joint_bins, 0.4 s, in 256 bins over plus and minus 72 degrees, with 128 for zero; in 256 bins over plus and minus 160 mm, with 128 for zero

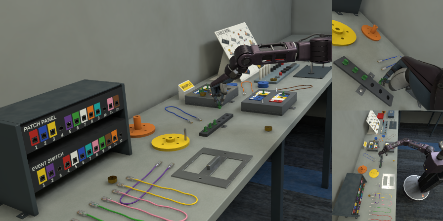R joints 82 46 -84 71 62 -59 40, 651 -286 88, 0 0 -100, 99 -16 0, 0, tips 13 32 104, 14 45 105, 5 37 60, -8 34 53, -18 33 48. Torso joints 640. Base. Camera 256 1039 529, 40 -86 -32, -91 -40 -8

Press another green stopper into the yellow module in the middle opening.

123 158 132 151 130 130 125 0 128 129 128 128 127 128 128 128 125 128 128 127 128 128 127 128 128 128 128
